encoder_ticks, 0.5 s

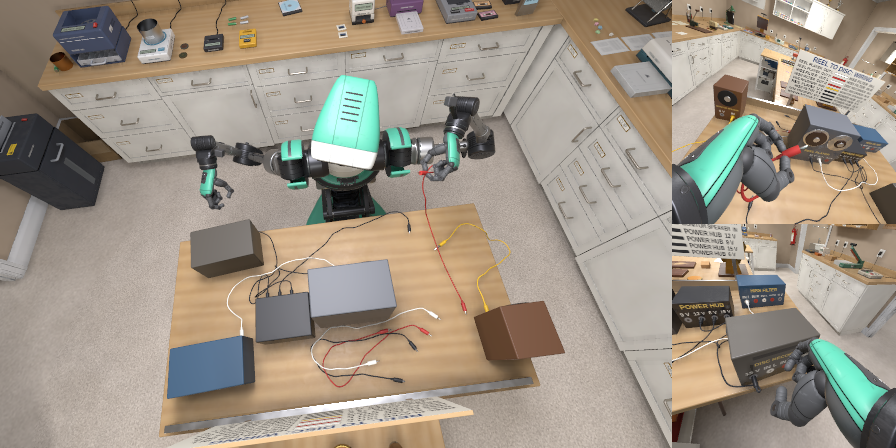R joints 144 136 -60 128 108 -101 40, 251 -462 155, 28 40 -87, 82 -57 0, 14, tips 17 27 106, 18 67 108, 6 43 74, -10 40 66, -21 39 60. L joints 139 81 -47 121 114 -89 93, 364 205 356, 24 -78 -58, -95 -30 2, 0, tips 18 -36 106, 19 -57 109, 7 -45 62, -10 -43 56, -22 -42 51. Torso joints 100. Base. Camera 845 -70 1110, -43 0 -90, 11 99 -5
3688,3598,1360,3509,3281,893,2505,14,17,27,106,18,67,108,6,43,74,-10,40,66,-21,39,60,3634,2971,1517,3419,3350,1040,3107,0,18,-36,106,19,-57,109,7,-45,62,-10,-43,56,-22,-42,51,100,0,0,2048

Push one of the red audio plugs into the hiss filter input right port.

3688,3598,1360,3509,3281,893,2505,14,17,26,106,17,68,108,7,43,73,-10,40,66,-21,39,59,3647,2969,1530,3398,3357,1016,3112,0,20,-50,97,22,-42,99,7,-46,60,-10,-44,55,-22,-43,50,100,0,0,2048
